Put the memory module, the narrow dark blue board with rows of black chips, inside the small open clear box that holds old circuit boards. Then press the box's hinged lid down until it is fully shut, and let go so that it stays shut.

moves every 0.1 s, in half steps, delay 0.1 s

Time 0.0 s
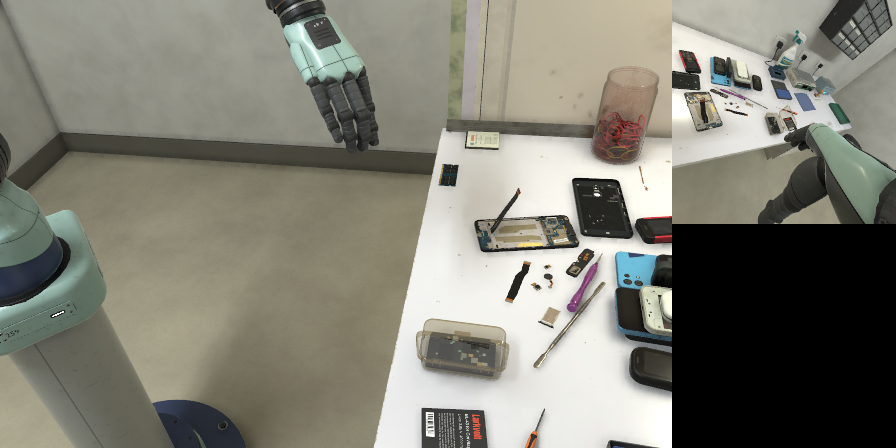C539 R493596423500600500551500414096t515488623i521606624m504606625r487607622l472604602e389509424

hold
Rm500498500
Ri498500500m500481499r500489501l500498501
Ri496500500m500456485r500458494l502476507
Ri495500500m502446462r502437467l506446496
Rm502461457r503451448l507440468
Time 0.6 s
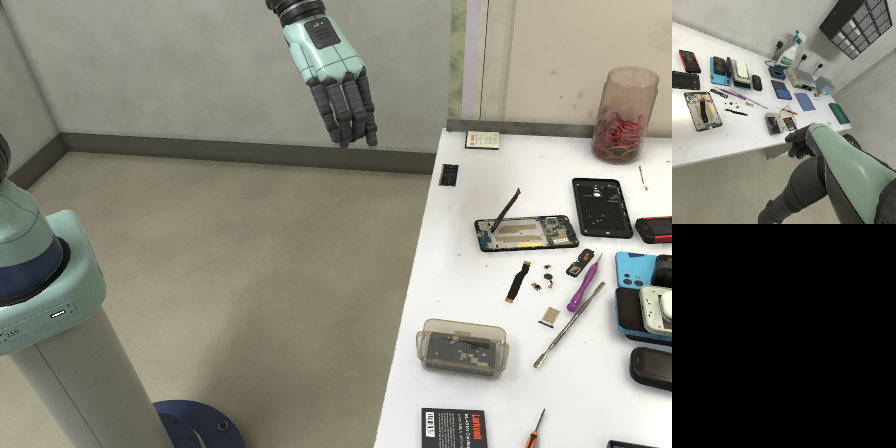C539 R493596423500600500551500414085t515488623i518605624m504571616r487575619l473588608e389509424

Ri498500500m502484470r502479458l505463455
Rl501490466
Rm500499494
Rt500501500i500499500m500500496r500501495l500501494
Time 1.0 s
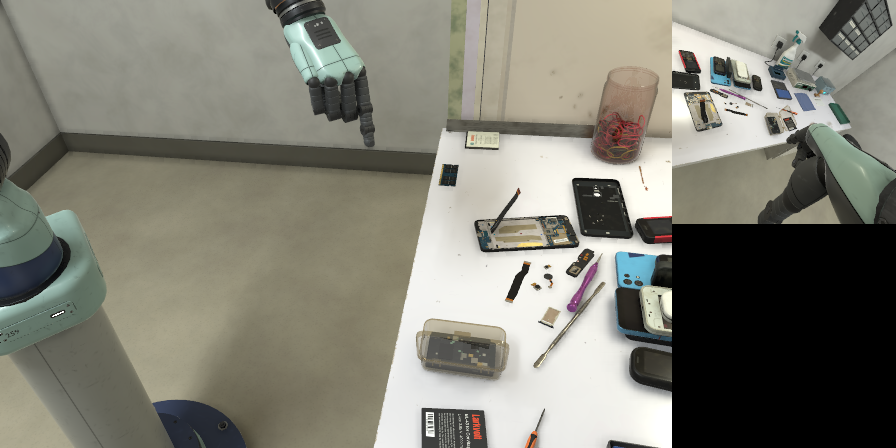C539 R493596423500600500551500414072t515488623i515605624m506544578r490539571l478538564e389509424

R514502516500496500500t500512501i500489501m500500497
R539506543500490500500t500515501i500487501
R562516570500480500500t500513498i500485494
R578526588500472500500t500511492i500486486
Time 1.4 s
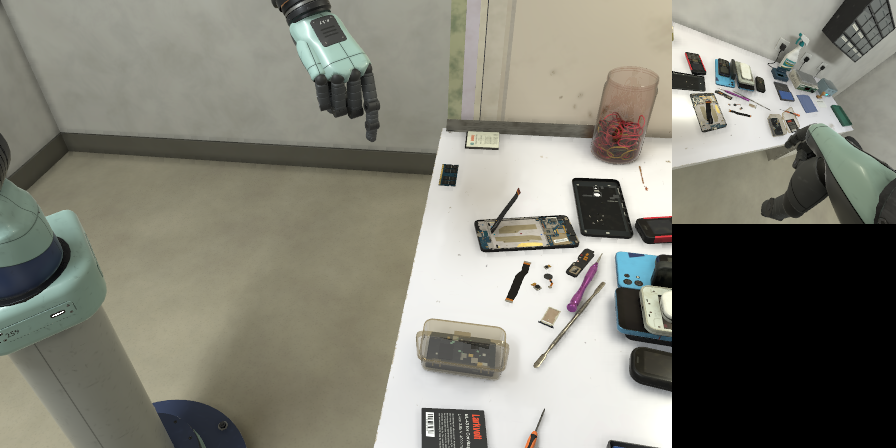C539 R496596426500600500554500416053t515501624i515593625m506544574r490540566l478539560e391510425

R583538594500464500500t501512484i501487484
R585548595500460500500t500510486i500494491
R584556592500456498500t499504492i500497496
R580564590500454498500t499500499i500501500
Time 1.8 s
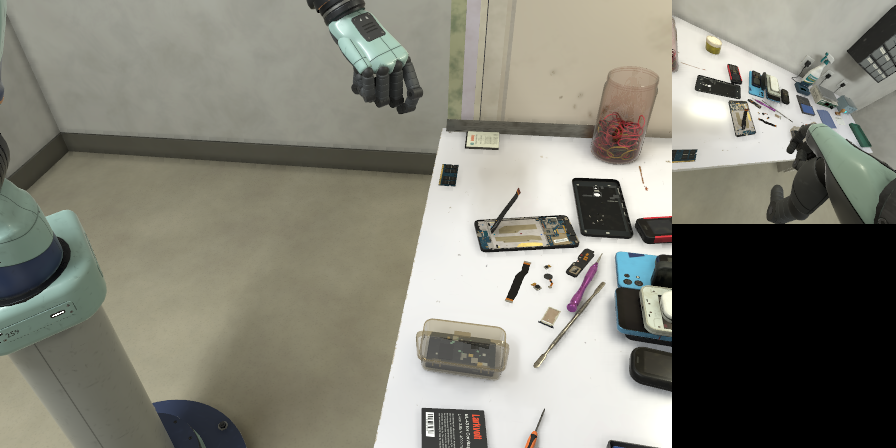C539 R509602441499600500568500427031t516515609i516577609m506544574r490540566l478539560e402515429

R576572586502454498500t500505500i501496498m500500498r500500498l501501499
R575578583502452500500t501502499i500501500m500499500r500499500l501500500
R571586579502454498500t501507498i501494498m500500499r500500499l500500499
R569592577500454498500t500499499i500500499m500500501r500500501l500500501
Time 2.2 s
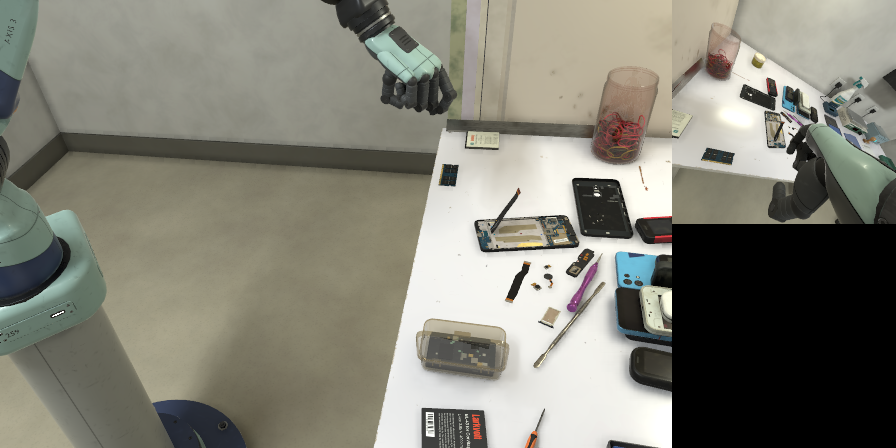C539 R521613454499600500584501446027t516518608i516576608m506543574r490540566l479539559e413523432

R564600572500458498500t500503499i500496499m500500499r500500499l500500499
R559608565500462498500t500498500i499503501m500500501r500500501l500500501
R550612556502468498500
R539612545502476498500t500498500
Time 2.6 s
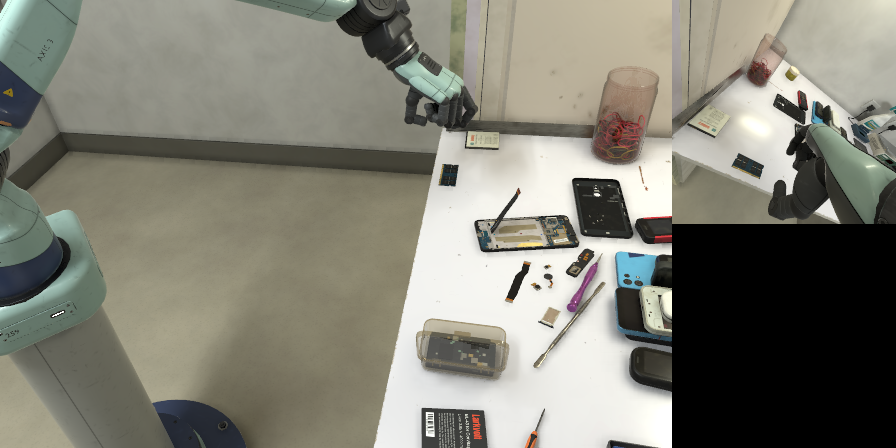C539 R531629465499600499594500467025t516519607i516575607m506543574r490540566l478539559e425534435

R528606532
R518596520
R511574511
R505544505500498500500
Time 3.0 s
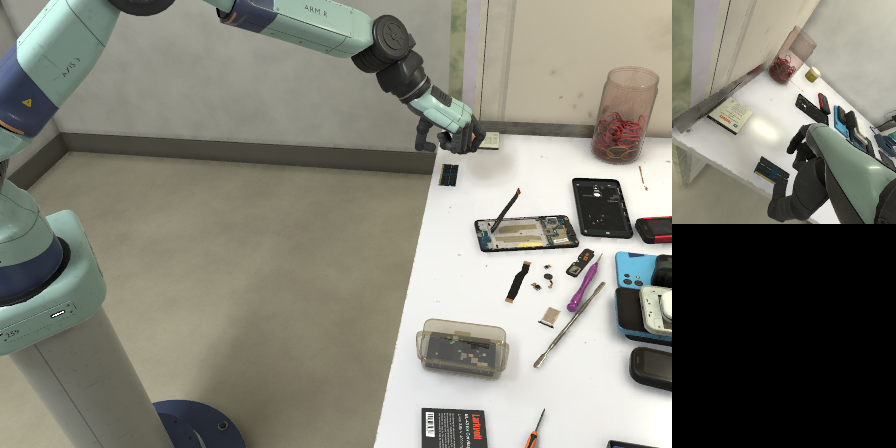C539 R536645470500600500597500474027t516518607i516576608m506544574r490540566l478539560e433544439

hold
hold
R500502500
hold
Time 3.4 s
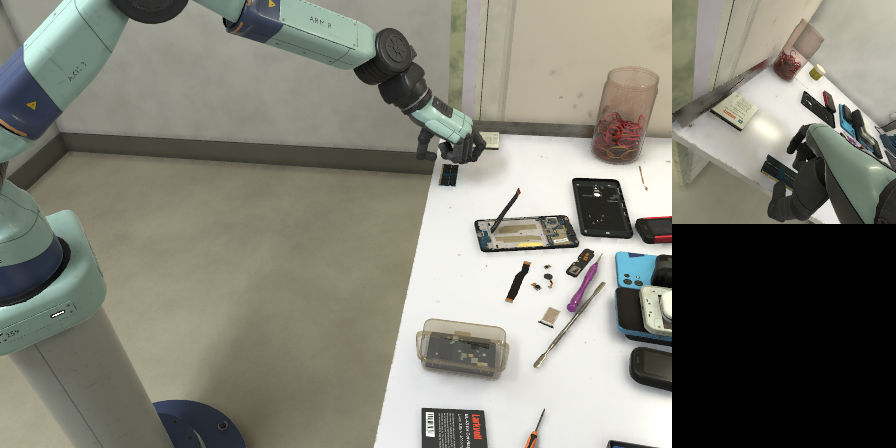C539 R536649471500600500597500475027t516518607i516576608m506544574r490540566l478539560e435547440

Ri500499500
R500504500t500502499i500498499l501500499
R500508500t501505499i501496499m500500498r500500498l501500498
R500512500t500502500i500498500m500500499r500500499l500500499
R500512500t500504499i500496499m500500498r500500498l500500499
R500514502t500498500i500501500m500500501r500500501l500500501
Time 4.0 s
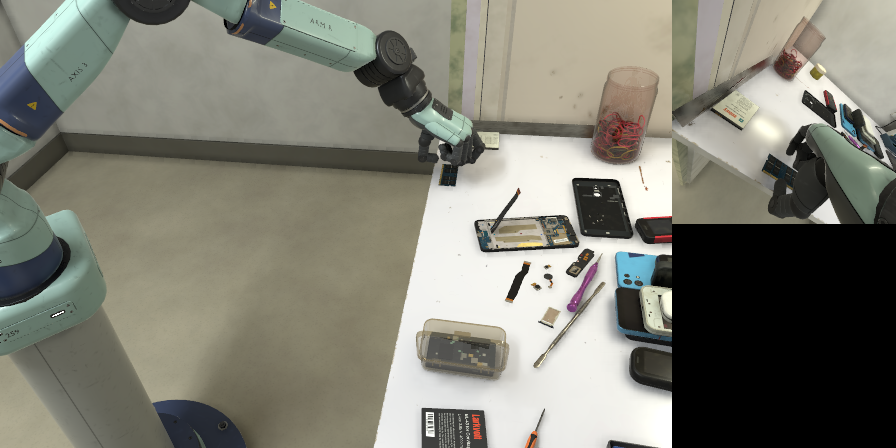C539 R536650471500600500597500475022t516521606i517573607m506544573r490540565l479539559e435548440

R502514502500500498500
R502514502
R500514500i500501501
R500516500
